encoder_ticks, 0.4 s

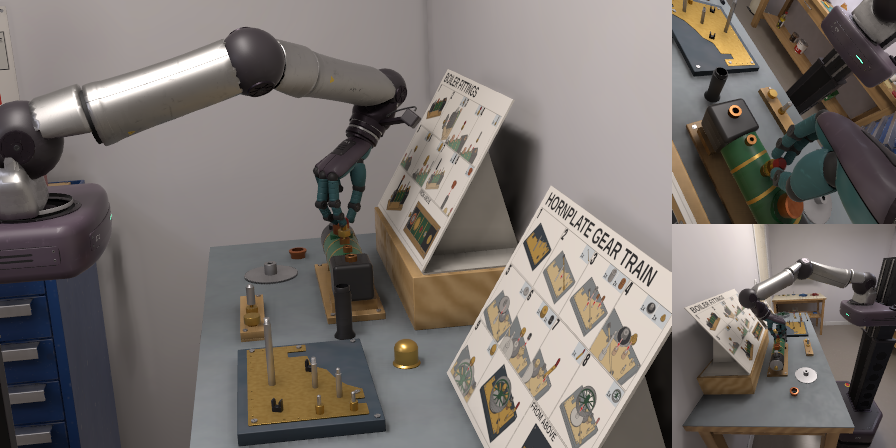R joints -5 76 57 51 -47 112 -164, 538 201 141, -1 -3 -100, -85 -53 2, 9, tips 15 36 124, 24 59 125, 6 61 125, -10 43 56, -22 42 51. Torso joints 814. Base. Camera 416 -1392 584, 6 96 -27, 99 -8 -6
1991,2907,2692,2632,1508,3323,185,9,15,36,124,24,59,125,6,61,125,-10,43,56,-22,42,51,814,0,0,2048

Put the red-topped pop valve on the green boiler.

2127,2910,2734,2678,1718,3152,638,0,16,48,120,23,52,123,6,53,122,-11,43,56,-22,42,51,814,0,0,2048
